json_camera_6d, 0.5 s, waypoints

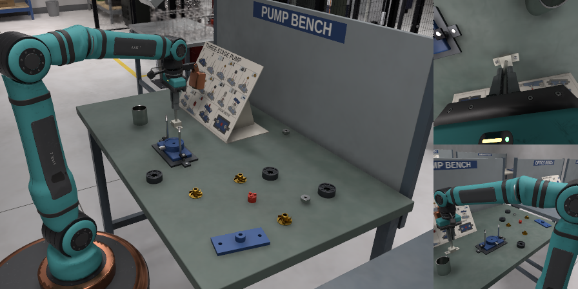R -160 -148 1580, 0 88 47, -49 -41 77, 9. Camera 694, 0 -88 -47
{"arm": {"position": [-0.160, -0.148, 1.580], "rotation": [-0.872, 0.226, -0.434, -0.489, -0.408, 0.771], "gripper": 0.009}}

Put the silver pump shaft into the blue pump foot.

{"arm": {"position": [-0.156, -0.182, 1.486], "rotation": [-0.872, 0.226, -0.433, -0.489, -0.407, 0.771], "gripper": 0.000}}
